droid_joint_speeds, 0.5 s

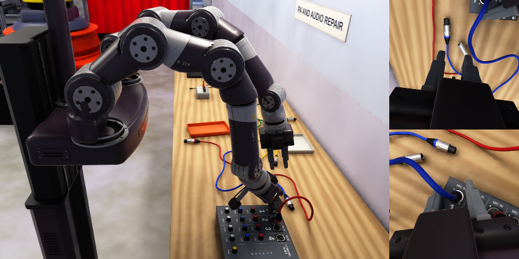R joints 2 49 44 78 -46 -29 11, 523 -125 78, 48 33 -81, 57 -82 0, 38. L joints -27 57 16 66 -8 31 -65, 554 -41 160, 20 -2 -98, -97 14 -20, 30. Torso joints 856. Base. Camera 249 -877 715, 5 89 -46, 100 -5 1

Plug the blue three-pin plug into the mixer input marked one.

[0.02, -0.10, 0.03, 0.09, -0.01, -0.01, -0.02, 0.60, 0.00, -0.01, 0.00, 0.01, 0.00, 0.01, 0.00, 0.68, 0.000, 0.000, 0.000, 0.000]
